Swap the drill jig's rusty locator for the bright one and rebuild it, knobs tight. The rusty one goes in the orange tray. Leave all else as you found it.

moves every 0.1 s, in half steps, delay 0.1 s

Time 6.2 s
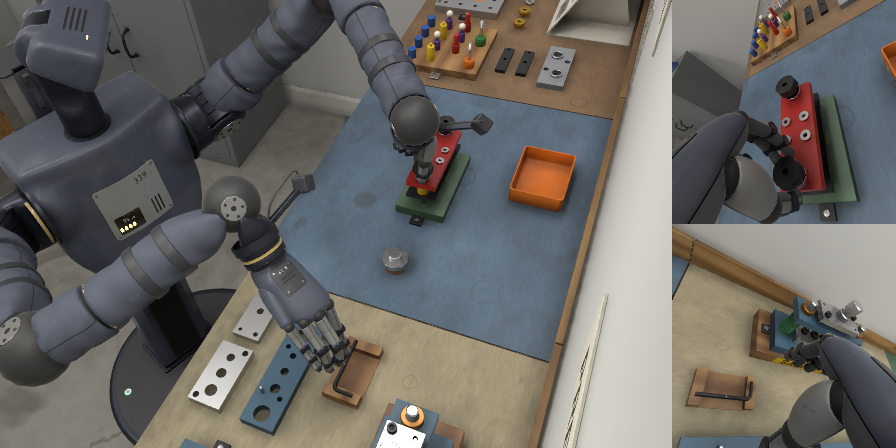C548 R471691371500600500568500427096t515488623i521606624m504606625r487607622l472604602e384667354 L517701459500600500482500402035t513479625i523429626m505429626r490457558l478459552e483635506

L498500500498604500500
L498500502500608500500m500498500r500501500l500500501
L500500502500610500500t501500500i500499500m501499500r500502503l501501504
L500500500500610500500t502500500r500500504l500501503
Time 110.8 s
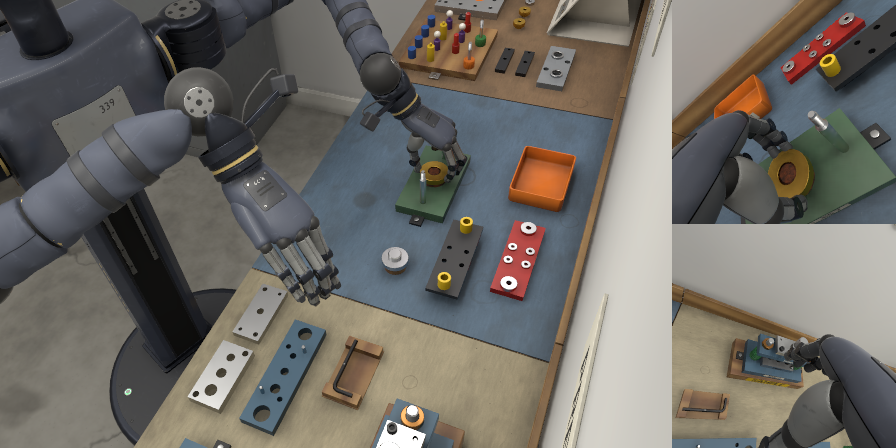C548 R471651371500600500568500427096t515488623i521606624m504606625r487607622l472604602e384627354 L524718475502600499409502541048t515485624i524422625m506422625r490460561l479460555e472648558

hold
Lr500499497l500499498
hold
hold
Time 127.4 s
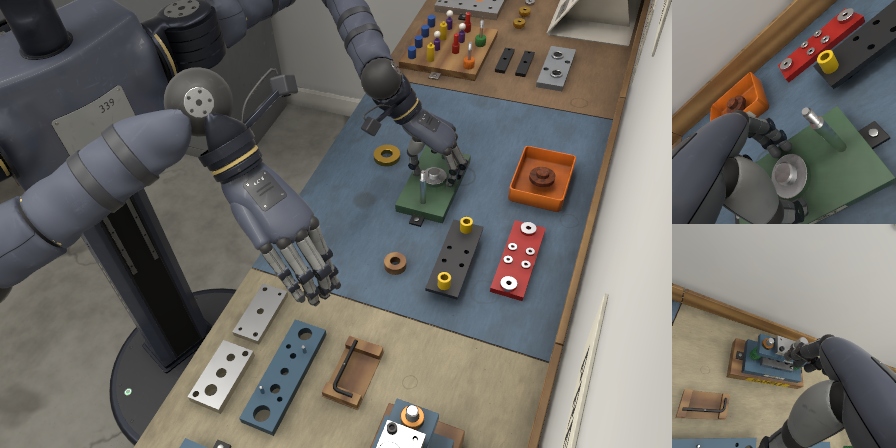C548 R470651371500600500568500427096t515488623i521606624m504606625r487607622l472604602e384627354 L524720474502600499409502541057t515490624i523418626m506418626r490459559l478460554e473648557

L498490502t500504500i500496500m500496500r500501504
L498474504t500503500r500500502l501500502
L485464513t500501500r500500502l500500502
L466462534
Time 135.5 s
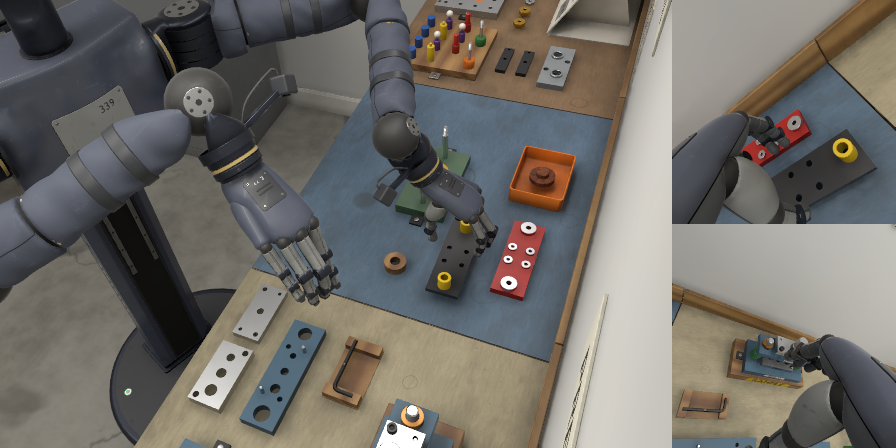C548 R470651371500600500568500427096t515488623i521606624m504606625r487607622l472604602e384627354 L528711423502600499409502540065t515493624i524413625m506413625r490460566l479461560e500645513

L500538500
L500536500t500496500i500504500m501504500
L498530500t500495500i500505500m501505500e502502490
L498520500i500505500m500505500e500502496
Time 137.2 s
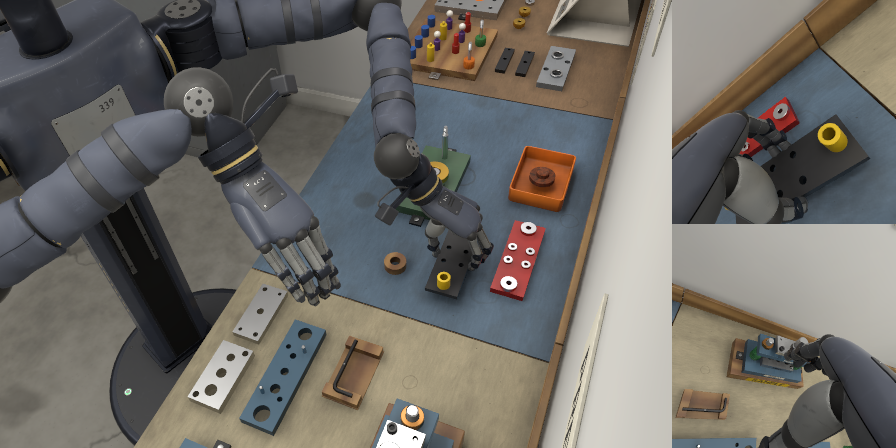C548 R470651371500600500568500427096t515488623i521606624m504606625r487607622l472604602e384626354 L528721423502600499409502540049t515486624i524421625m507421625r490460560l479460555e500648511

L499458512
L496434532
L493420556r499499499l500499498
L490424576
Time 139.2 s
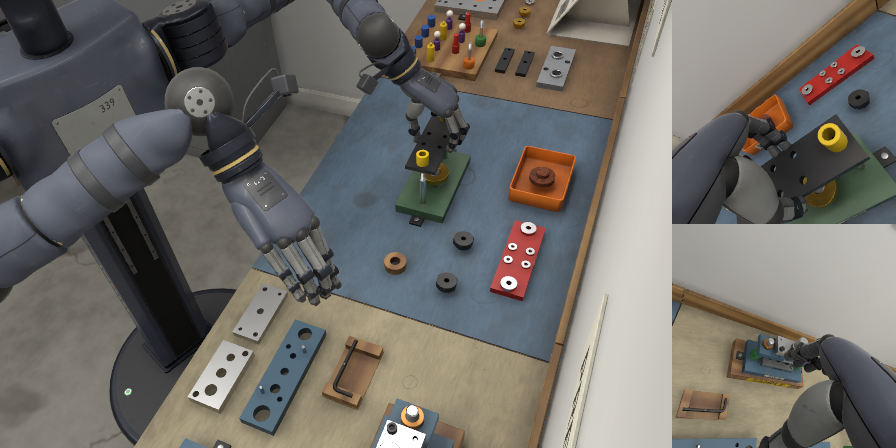C548 R471651371500600500568500427096t515488623i521606624m504606625r487607622l472604602e384626354 L524698474502600499409502541049t515486624i524421625m507421625r490457556l478458551e470650560

L500506500
L498516500
L498526500
L500532500
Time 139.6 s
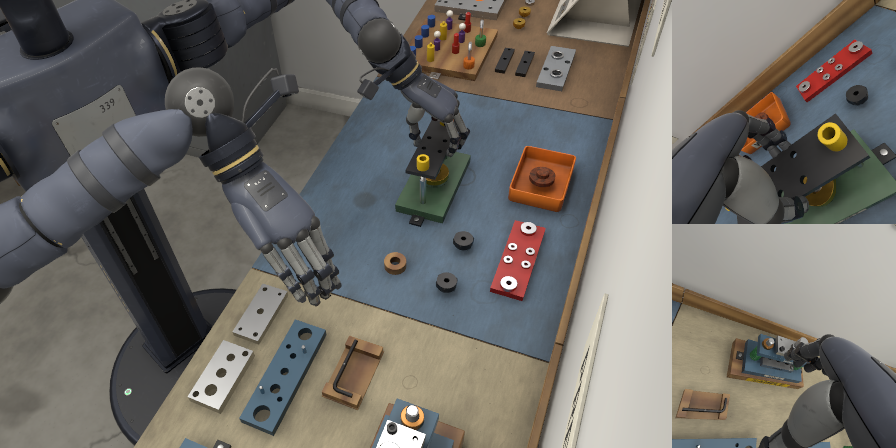C548 R471651371500600500568500427096t515488623i521606624m504606625r487607622l472604602e384626354 L524703474502600500409502542049t516486624i524421625m507421625r490457556l478458551e470650560

L500534500
L498534500500500500500
L496536500
L498532500
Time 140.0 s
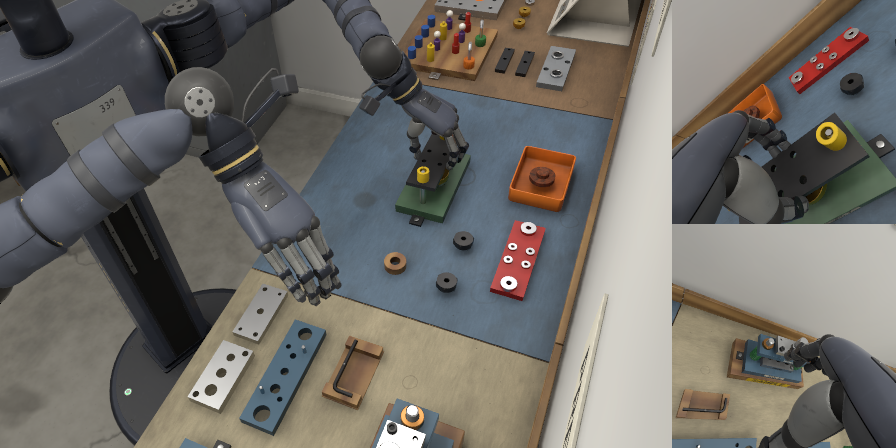C548 R471651371500600500568500427096t515488623i521606624m504606625r487607622l472604602e384626354 L524712475501600500409501542049t516486624i524421625m507421625r490457556l478458551e471649559

L498526500
L498520500t502476495i499512498m499512497
L498508500t499500500i500500501m500501500
L498500500t500501500i500498500m500499500
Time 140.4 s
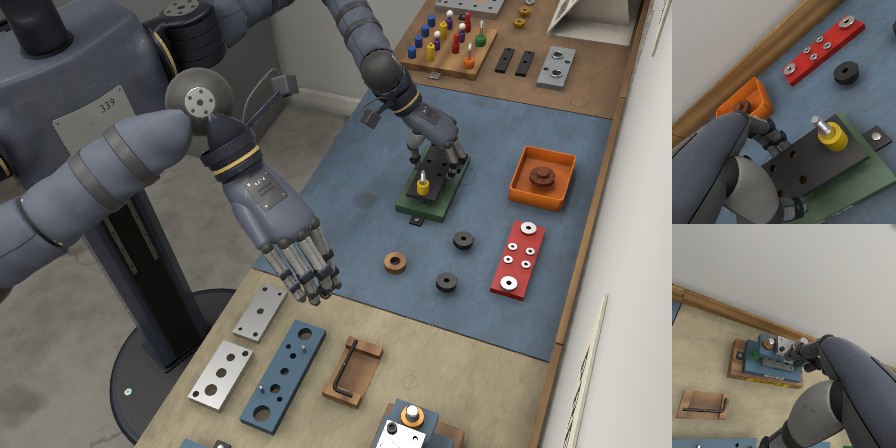C548 R470651371500600500568500427096t515488623i521606624m504606625r487607622l472604602e384626354 L524716474502600500409502542051t516487624i524421625m507421625r490457556l478458551e472649558

Lt500502500i500497500m500497500
Lt500503500i500497500m500496500
Lt500508500i500493500m500492500r500501502l500501501
Li500493500r500503503l501503503
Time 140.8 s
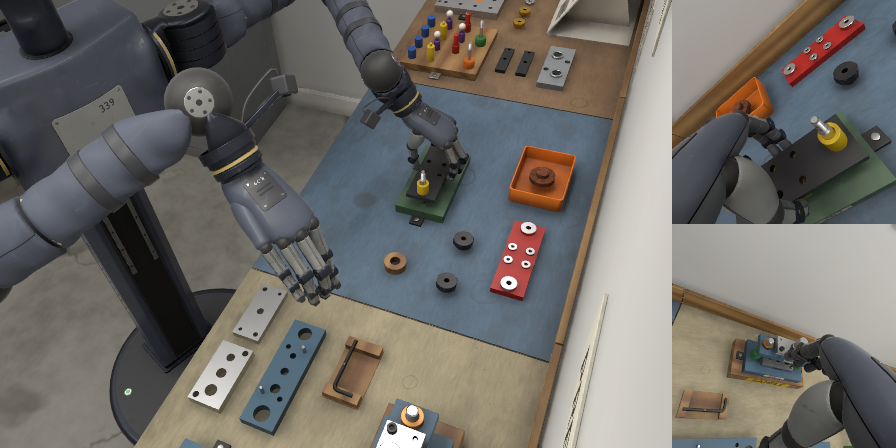C548 R471651371500600500568500427096t515488623i521606624m504606625r487607622l472604602e384626354 L524717474502600500409502542058t516490624i524417626m507417626r490457556l478458551e472649558

Lt500504500i500497500m500497500r500501505l501502505
L500492500r500501503
L500478498t500498500r500500502l500500502
L507468488r500499504l500499503
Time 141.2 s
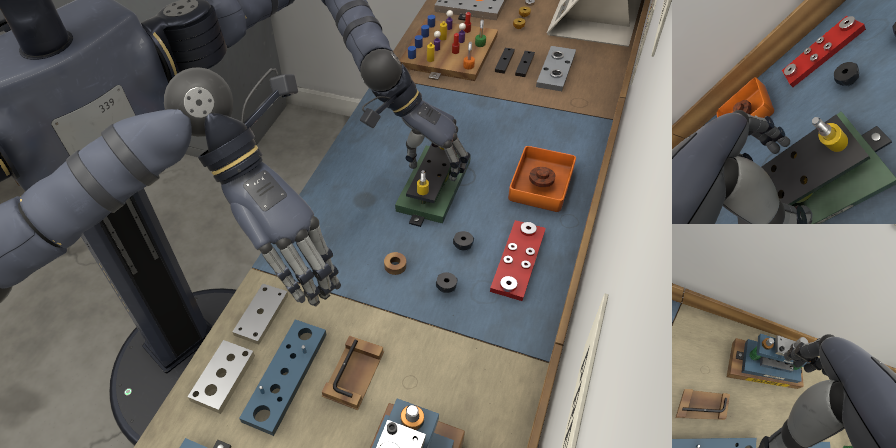C548 R471651371500600500568500427096t515488623i521606624m504606625r487607622l472604602e384626354 L524714474502600500409502542067t515495624i524413626m507413626r490459561l479461556e472649559

L517468473r500500504l500500503
L530472453
L541482434l500500502
L548492422r500501501l500500501
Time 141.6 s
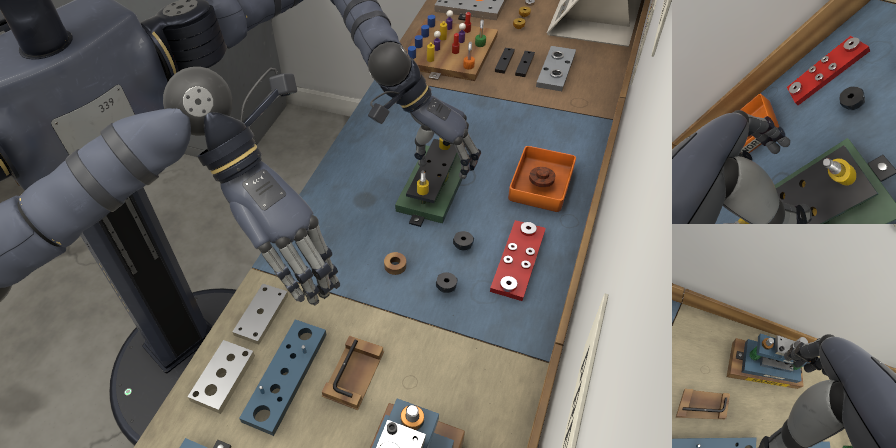C548 R470651371500600500568500427096t515488623i521606624m504606625r487607622l472604602e384626354 L529709467502600500409501542066t516494624i524413626m507413626r490459565l478461558e477648554

L550498418r500501501
L550502418e554484417
L550506420r500500501e548484414
L550512420498500498500e540488414
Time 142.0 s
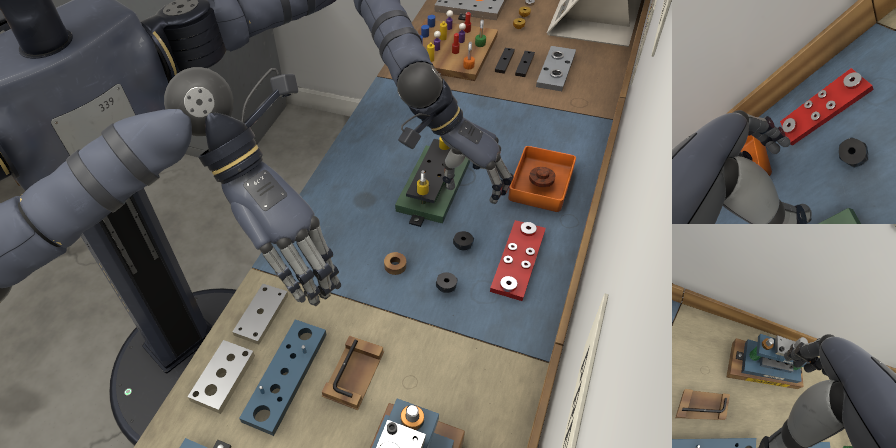C548 R471651371500600500568500427096t515488623i521606624m504606625r487607622l472604602e384626354 L540709449501600500409501542066t516494624i524413626m507413626r490460566l478461559e490645537

L550516420
L550518422
L546524428
L535528444
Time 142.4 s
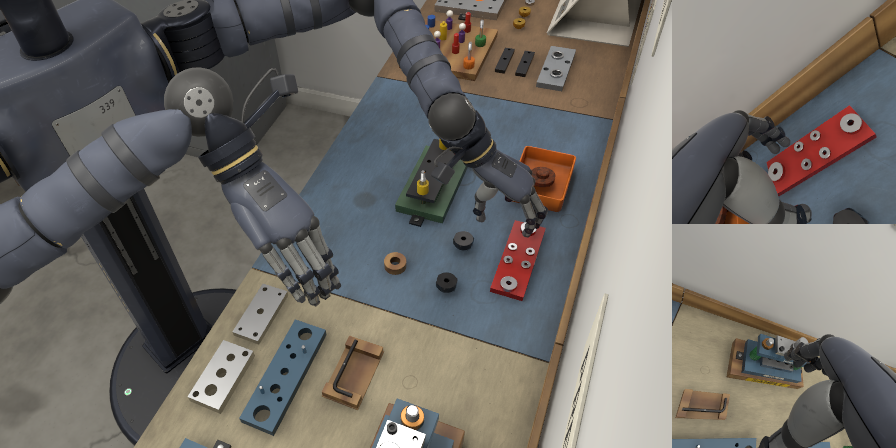C548 R471651371500600500568500427096t515488623i521606624m504606625r487607622l472604602e384627354 L551713431501600500409501542066t516494624i524413626m507413626r490460566l478461559e499644517

L522528465
L511520483
L504508496
L500502500
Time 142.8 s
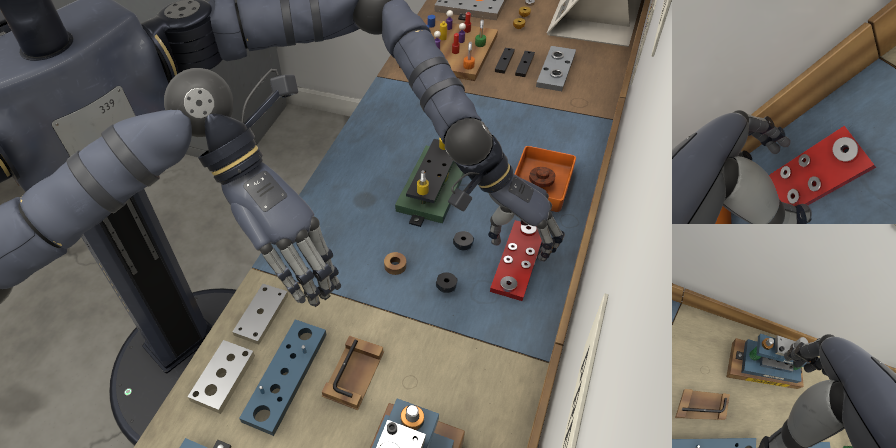C548 R471651371500600500568500427096t515488623i521606624m504606625r487607622l472604602e384627354 L556718424502600500409502542066t516494624i524413626m507413626r490460566l478461559e501646506

hold
hold
L500518500
L500536502t499496500i500503500m500504500
L500536502t499495500i500504500m500505500e500506492
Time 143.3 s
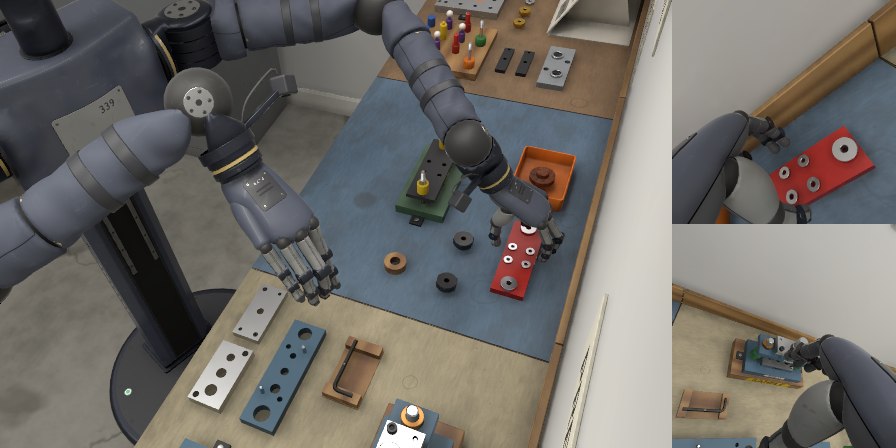C548 R470651371500600500568500427096t515488623i521606624m504606625r487607622l472604602e384627354 L556719424502600499409502542066t516494624i524413626m507413626r490460566l478461559e501647505

L500526500i500504500m500505500
L500512500t500496500i500504500m500505500
Lt500496500i500505500m500505500
Lm500501500
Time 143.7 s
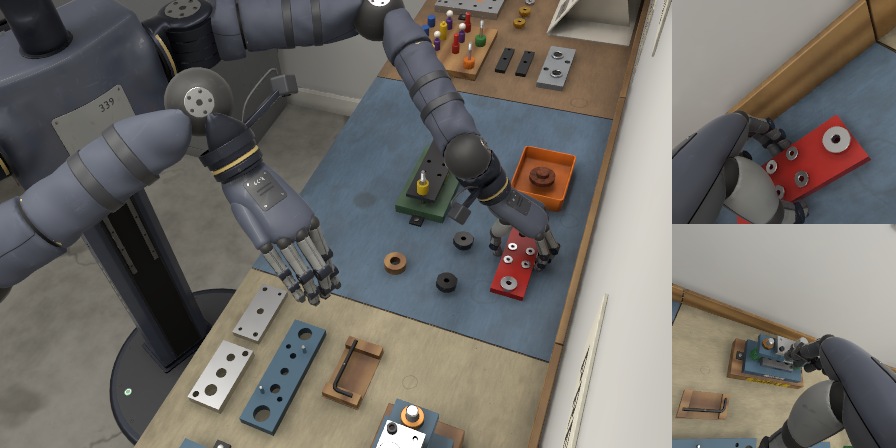C548 R470651371500600500568500427096t515488623i521606624m504606625r487607622l472604602e384626354 L556725424502600499409502542055t515488624i524418626m507419626r490460566l478461559e501648504

Lt500496500i500500499
Lt501492499i500504499m499505498r500500499
Lt502476496i499512499m499514497r500500497l501500498
Lt503461489i498521497m499521494
Lt504458487i498523496m499523493r500500497l501500497
Lt504457486i498524495m499524493r500500497
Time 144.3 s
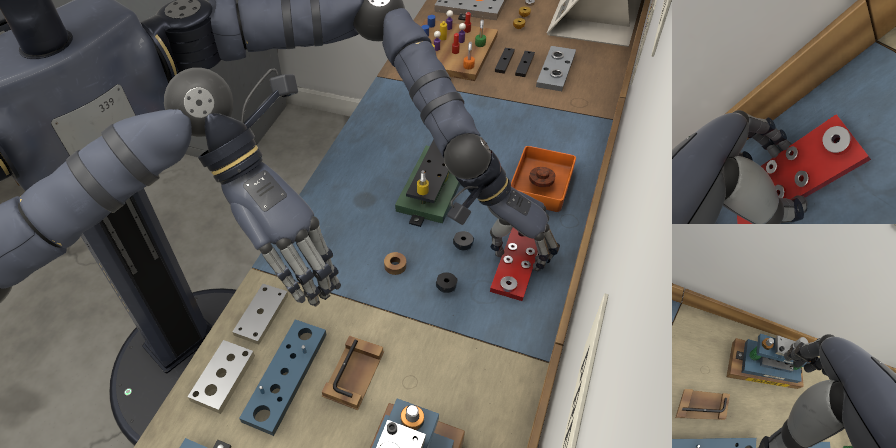C548 R470651371500600500568500427096t515488623i521606624m504606625r487607622l472604602e384626354 L556725424502600499409502542050t515485624i524420625m506420625r490460563l479461557e501648504

Lr500500497l500500498
L500496500r500500497l500500498
L498482504t504457485r500500497l500499498
L491464512
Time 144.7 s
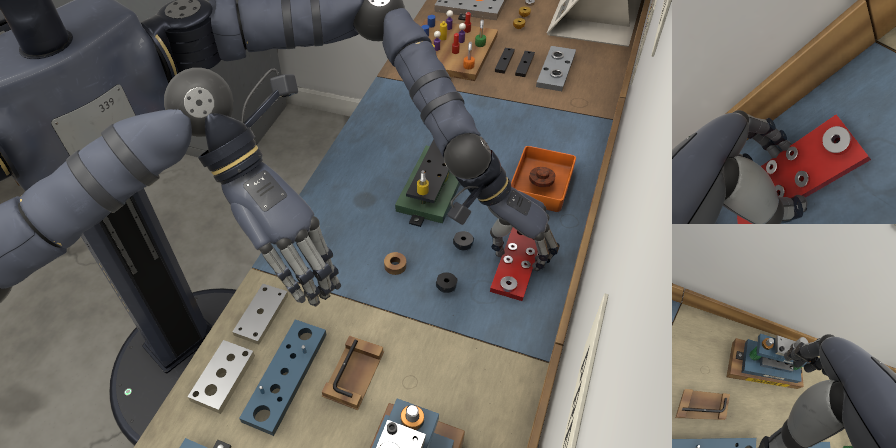C548 R471651371500600500568500427096t515488623i521606624m504606625r487607622l472604602e384626354 L556725425502600500409502542049t515485624i524420625m506420625r490460560l479460555e501648504

L481442527r500499497l500499498
L468424548
L457424564
L452434570r499499499l500499498
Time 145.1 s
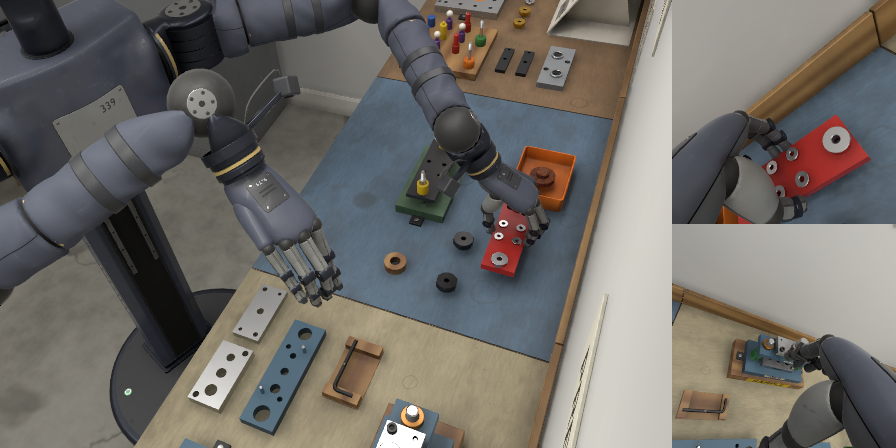C548 R471651371500600500568500427096t515488623i521606624m504606625r487607622l472604602e384626354 L551714433502600499409502542049t515485625i524421625m506421626r491459557l479459552e499645514

L452446572
L452448572
L450450574r500498499
L448454576
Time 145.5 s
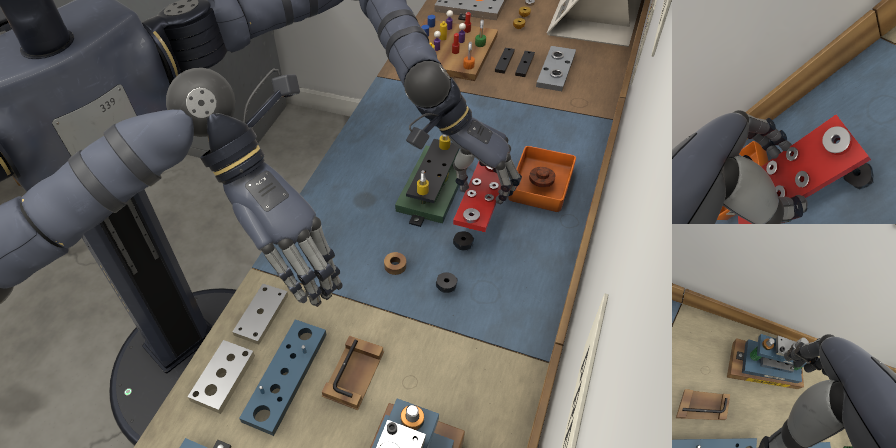C548 R471651371500600500568500427096t515488623i521606624m504606625r487607622l472604602e384626354 L539703451502600499409502542049t515485625i524421625m506421626r490458556l478458551e490644538

L446458577
L446462577
L450470572e437522565
L457478564500498500500e441528555
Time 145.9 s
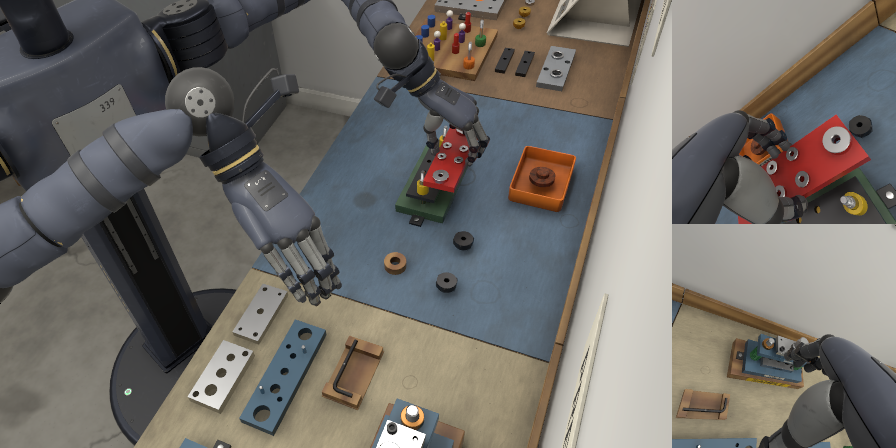C548 R471651371500600500568500427096t515488623i521606624m504606625r487607622l472604602e384626354 L528696468502600499409503542049t515485625i524421625m506421626r490457556l478458551e477648555

L470492545
L481502525
L490502509
hold
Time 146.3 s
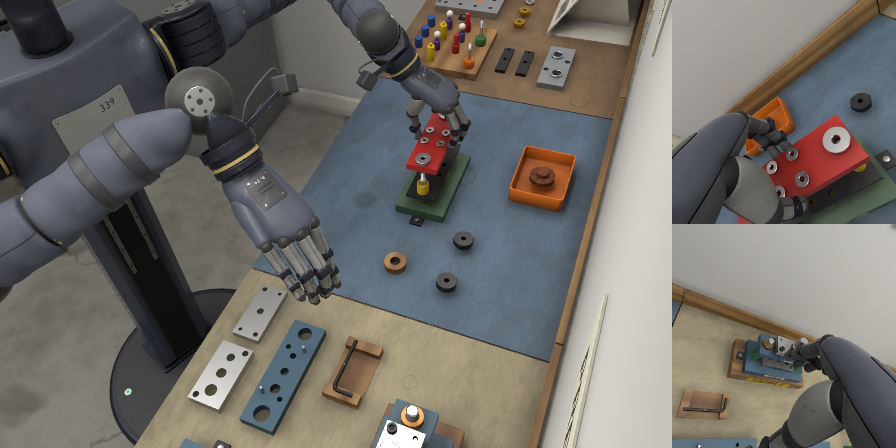C548 R471651371500600500568500427096t515488623i521606624m504606625r487607622l472604602e384626354 L524697475502600499409502541049t515485625i524421625m506421626r490457556l478458551e470651560

hold
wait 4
Lt503456485
hold
hold
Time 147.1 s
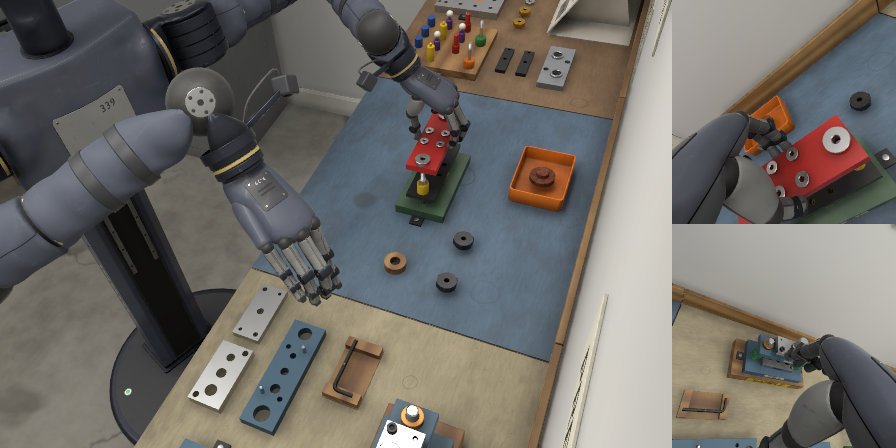C548 R471651371500600500568500427096t515488623i521606624m504606625r487607622l472604602e384626354 L524697474502600499409502541049t515485625i524421625m506421626r490457556l478458551e470651560

L498500502502500502500
L498508502
L498520500
L498524500
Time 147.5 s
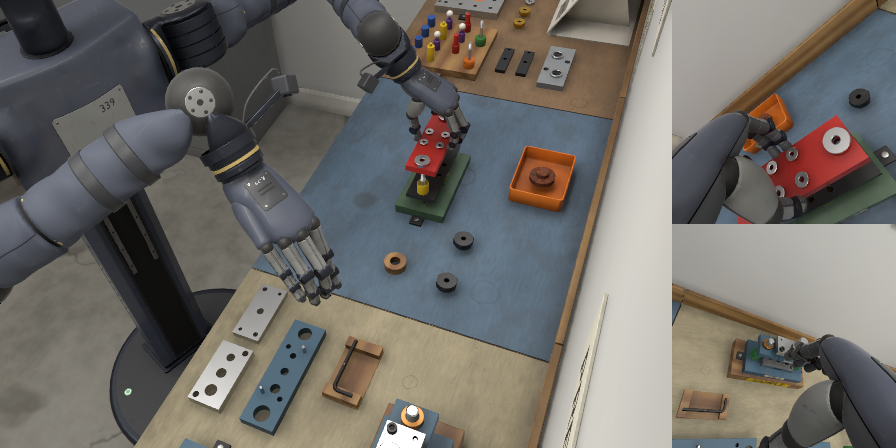C548 R471651371500600500568500427096t515488623i521606624m504606625r487607622l472604602e384626354 L524699475501600500409501541049t514485625i524421625m506421626r490457556l478458551e470651560

L500516500
hold
L496494498
L494494498
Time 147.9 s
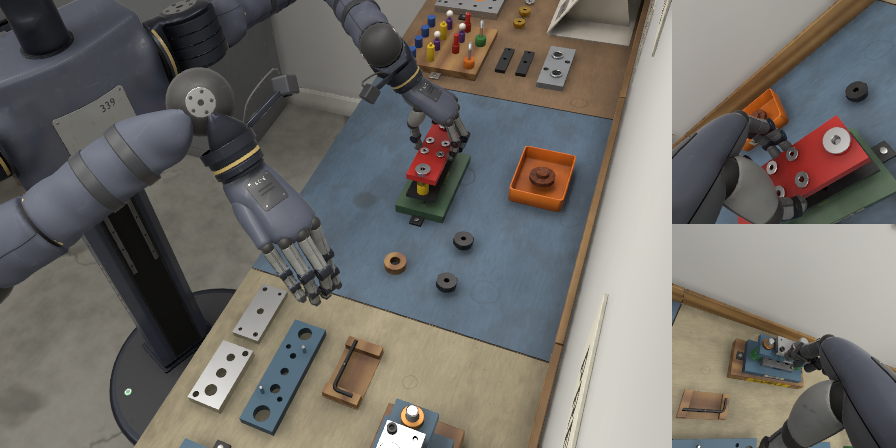C548 R471651371500600500568500427096t515488623i521606624m504606625r487607622l472604602e384626354 L524703475501600500409501541049t514485625i524421625m506421626r490457556l478458551e470651560

L496496502
L498494504
L498496502
L496500498500502500500
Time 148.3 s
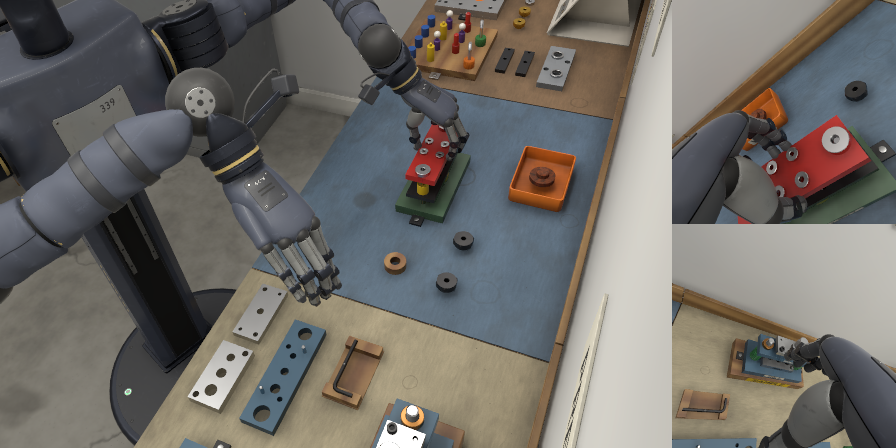C548 R471651371500600500568500427096t515488623i521606624m504606625r487607622l472604602e384626354 L524704475501600500409501541049t514485625i524421625m506421626r490457556l478458551e470651560

L496508498
L498518498t502466491i498518497m500518495
L498514500t500488499i499506500m500506499
L496504500t500501500i500499500m500499500
